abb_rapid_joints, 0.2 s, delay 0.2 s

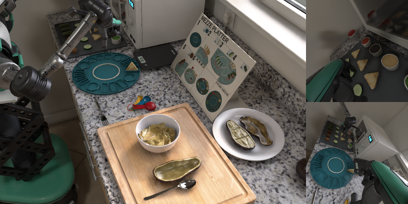R joints 130 68 -86 83 123 -95 -34, 472 -330 291, 0 0 -100, 50 87 0, 29, tips 16 16 107, 16 78 108, 6 43 75, -10 41 66, -21 39 59. L joints 126 30 -115 95 90 -106 140, 518 182 81, -1 -3 -100, -12 -99 3, 44, tips 15 -6 124, 15 -88 125, 6 -44 74, -10 -40 66, -22 -39 60. Torso joints 221. Base. Camera 211 -1401 973, 29 68 -67, 92 -39 0
T_ROB_R: MoveAbsJ [130.1,68.0,-85.7,82.5,122.5,-95.2,-34.0], vmax, fine, tool0;
T_ROB_R: g_MoveTo 29.4;
T_ROB_R: Set_thumb [15.6,16.2,107.2];
T_ROB_R: Set_index [16.4,77.8,107.7];
T_ROB_R: Set_middle [6.1,43.2,74.6];
T_ROB_R: Set_ring [-9.7,40.6,65.7];
T_ROB_R: Set_little [-21.4,38.9,59.3];
T_ROB_L: MoveAbsJ [125.7,30.2,-114.6,95.2,90.4,-106.4,139.7], vmax, fine, tool0;
T_ROB_L: g_MoveTo 44.3;
T_ROB_L: Set_thumb [15.2,-6.3,124.4];
T_ROB_L: Set_index [15.1,-87.6,125.5];
T_ROB_L: Set_middle [6.0,-43.7,74.3];
T_ROB_L: Set_ring [-10.0,-40.4,65.9];
T_ROB_L: Set_little [-21.6,-39.3,59.5];
Set_torso [221.3];
Set_base [0.0,0.0,0.0];

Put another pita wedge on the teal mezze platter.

T_ROB_R: MoveAbsJ [130.2,68.1,-85.7,82.6,122.6,-95.3,-34.0], vmax, fine, tool0;
T_ROB_R: g_MoveTo 29.0;
T_ROB_R: Set_thumb [15.3,16.8,107.1];
T_ROB_R: Set_middle [6.1,43.2,74.2];
T_ROB_R: Set_ring [-9.7,40.6,65.0];
T_ROB_R: Set_little [-21.2,38.9,58.8];
T_ROB_L: MoveAbsJ [124.7,29.7,-117.3,93.3,92.5,-106.9,141.3], vmax, fine, tool0;
T_ROB_L: g_MoveTo 44.8;
T_ROB_L: Set_index [15.2,-87.6,125.5];
T_ROB_L: Set_middle [6.0,-43.8,73.6];
T_ROB_L: Set_ring [-10.0,-40.6,66.0];
T_ROB_L: Set_little [-21.4,-39.3,59.4];
